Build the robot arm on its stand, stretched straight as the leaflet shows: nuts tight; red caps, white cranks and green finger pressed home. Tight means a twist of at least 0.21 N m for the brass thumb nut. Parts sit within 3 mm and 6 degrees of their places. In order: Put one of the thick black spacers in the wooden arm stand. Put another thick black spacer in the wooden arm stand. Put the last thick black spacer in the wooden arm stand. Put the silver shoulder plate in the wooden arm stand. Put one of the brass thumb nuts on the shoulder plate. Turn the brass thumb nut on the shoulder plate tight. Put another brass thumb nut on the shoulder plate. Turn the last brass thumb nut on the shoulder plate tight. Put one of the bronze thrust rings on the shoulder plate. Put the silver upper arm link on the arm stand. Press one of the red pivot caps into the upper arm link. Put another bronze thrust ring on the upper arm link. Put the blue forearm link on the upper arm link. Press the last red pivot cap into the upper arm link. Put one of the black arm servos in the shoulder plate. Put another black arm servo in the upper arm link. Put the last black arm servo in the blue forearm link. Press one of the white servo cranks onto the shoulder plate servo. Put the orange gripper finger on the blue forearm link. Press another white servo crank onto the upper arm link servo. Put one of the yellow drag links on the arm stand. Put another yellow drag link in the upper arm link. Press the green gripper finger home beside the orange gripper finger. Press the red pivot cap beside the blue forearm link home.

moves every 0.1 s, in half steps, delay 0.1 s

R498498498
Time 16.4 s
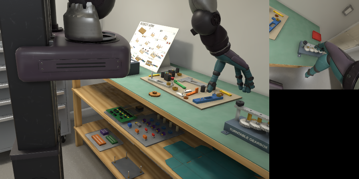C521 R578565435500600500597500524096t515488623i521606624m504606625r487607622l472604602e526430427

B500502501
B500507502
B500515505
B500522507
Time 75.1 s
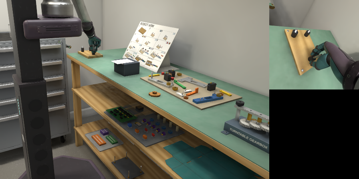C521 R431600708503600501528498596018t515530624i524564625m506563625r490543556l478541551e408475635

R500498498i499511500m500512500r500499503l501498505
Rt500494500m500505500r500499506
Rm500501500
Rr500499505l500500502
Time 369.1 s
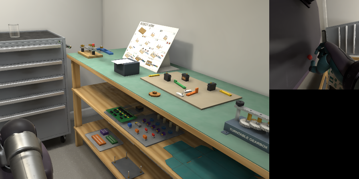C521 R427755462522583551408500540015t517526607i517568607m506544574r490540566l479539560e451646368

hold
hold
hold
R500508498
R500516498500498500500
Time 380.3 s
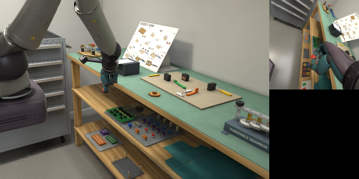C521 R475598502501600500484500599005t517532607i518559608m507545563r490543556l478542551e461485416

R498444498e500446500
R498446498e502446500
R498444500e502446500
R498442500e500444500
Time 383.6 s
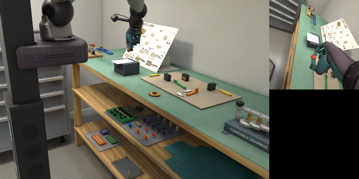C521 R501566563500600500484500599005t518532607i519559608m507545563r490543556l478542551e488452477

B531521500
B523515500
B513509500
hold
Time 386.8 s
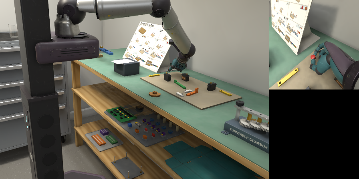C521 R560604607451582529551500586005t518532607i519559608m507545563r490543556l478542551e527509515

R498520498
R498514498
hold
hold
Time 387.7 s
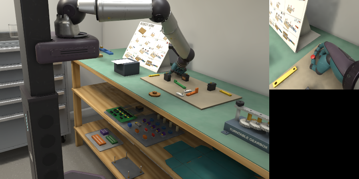C521 R560609607451582530552500586005t518532607i519560608m507545563r490543556l478542551e527513516

Rt500495500i500504500
Rt500492500i499509499m500499503r500499502l500499501
Rm500499506r500500504l500498504
Rt500498500i499504500m500500506r500499504l500499503
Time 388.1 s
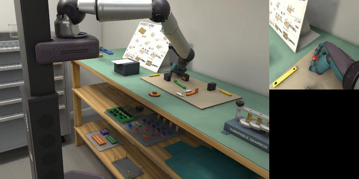C521 R560609607451582530552500586014t518526607i518566608m507544565r490542557l478541552e527513516

Rm500500506r500497504l501499505
Rm500500505r500498504l501499504
Ri499500500r500498504l501499504
Rm500500502r500500502
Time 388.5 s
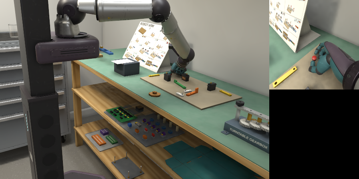C521 R560609607451582530552500586016t518525607i518568608m507544572r490540563l479539558e527513516

Rr500500502
R498496500500500498500l500500501
R498488500498500496500m500500501r500500502
R498480500492500487500
R498472498485500476500
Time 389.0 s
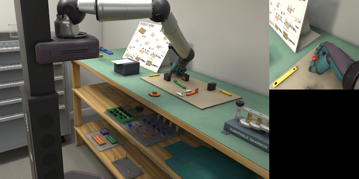C521 R560609607452583529552500586016t518525607i517568608m507544574r490540565l479539560e527512516

R498464498480500466500
R498462498475500459500
R496460500475500457500
R496462500473500455500
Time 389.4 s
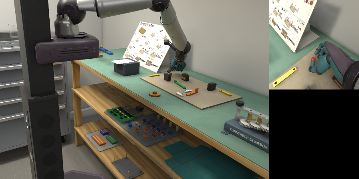C521 R561604606466592521552500586016t518525607i517568608m507544574r490540566l479539560e525500518

R494464501473500455500
R488470501473498455500
R488476501477500462500
R490484501
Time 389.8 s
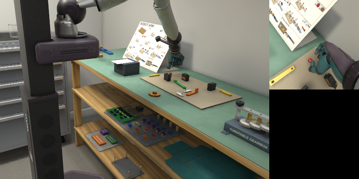C521 R561599606490599506552500586016t518525607i517568608m507544574r490540566l479539560e520484528

hold
R498496498498500496500
hold
hold
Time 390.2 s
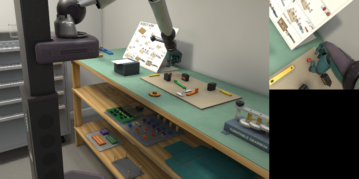C521 R560597606500600500552500586016t518525607i517568608m507544574r490540566l479539560e516478534

hold
hold
R500498498500490500500t499502499i500498499m500500499r500501499
R500498498500478500500t500505498i501495498m500500497r500500498l500501498
R502496498500466500500t500502499i501498499m499500500r500501500l500500499
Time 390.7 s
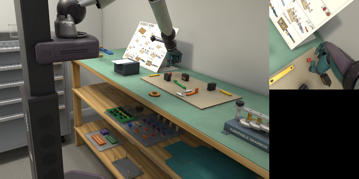C521 R560597606500600500551500586015t517526607i517568608m507544574r490540566l479539560e516478534

R502496498500458500500t500500501i500501501r500500501l501500500
R502496500500454500500t500498501m500500502l500500501
R502498500502454500500l500500501
R502498498502460500500
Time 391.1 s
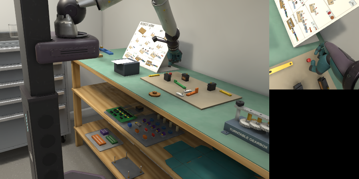C521 R560597606500600499531500595013t517527606i518567608m506544574r490540566l479539559e519483527

R504498496502468500500
R502498498500480500500
R500498498
hold
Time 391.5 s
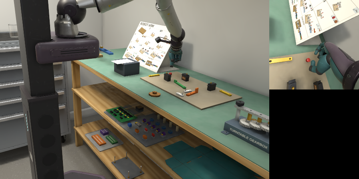C521 R561597606501600500512500599014t517527606i517567608m506544574r490540566l478539560e522489523

hold
hold
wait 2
R500520498
R500540498
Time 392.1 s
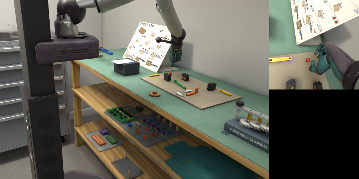C521 R561597606500600500511500599014t517527606i517567608m506544574r490540566l478539560e522489523

R500554498
R500552500
R498546500
R498540498
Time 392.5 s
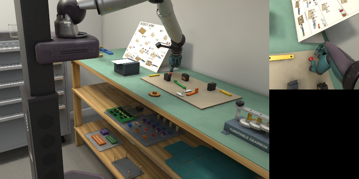C521 R561605606500600500511500599014t517527606i517567608m506544574r490540566l478539560e524495523

R498528498
hold
hold
hold
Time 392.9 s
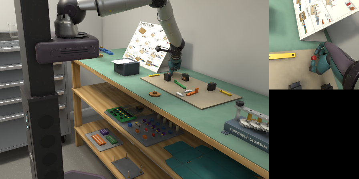C521 R561610606500600500511500599014t517527606i517567608m506544574r490540566l478539560e525499524

R500500498
hold
Rt500505500i500495500
hold
Ri500495500
Ri501495500
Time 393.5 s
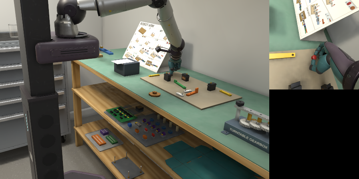C521 R561610606500600500511500599008t517531606i518563608m506544574r490540566l478539560e525499524

Rt500501500i501494500
Rt500499499i500498498
Rt501503498i501496497m500500498r500500498l501500498
Rt501507496i501494496m500500497r500500497
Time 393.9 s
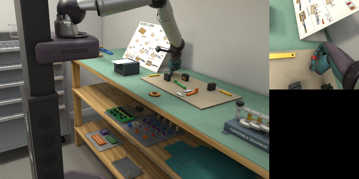C521 R561610606500600500511500599007t517530606i518560608m506544574r490540566l478539560e525499524

Rm500500497l501500497
Rt500508497i501491497m500500497r500500497l501500497
Ri502491496m500500497r500500497
Rm500500497r500500497l500500498
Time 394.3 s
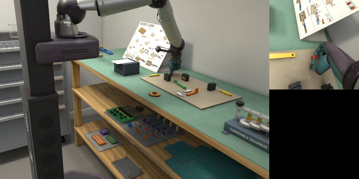C521 R561610606500600500511500599005t518532606i518560608m507544570r490540562l479539556e525499524

Rm500500497r500500497l500500498
hold
R498496498m500500497r500500497l500501498
R498484498
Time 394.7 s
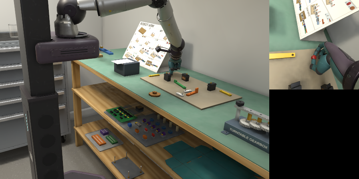C521 R561610606500600500511500599005t518532606i519560608m507544567r491540559l479539554e525499524

R498464500m500500497r499501498l500501498
R498430500
R498402498502498502500
R500378498t501507497m500501499r500501499l500501499
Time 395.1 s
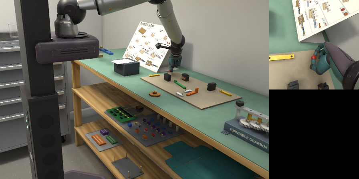C521 R561603606500600500511500599005t517532606i519560608m507544564r490541557l479541552e524495523

R496366498e465404494
R487360506e458398501
R471364513500502500500r500502499
R445384527
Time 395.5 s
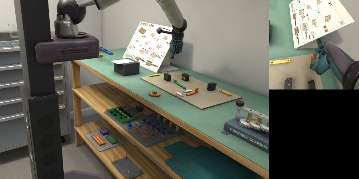C521 R560582607500600501510499599005t518532606i519560608m507545563r490541556l478541551e519480521

R418410540500504500500
R393444551500504502500
R380470557500504502500
R374486561500504502500
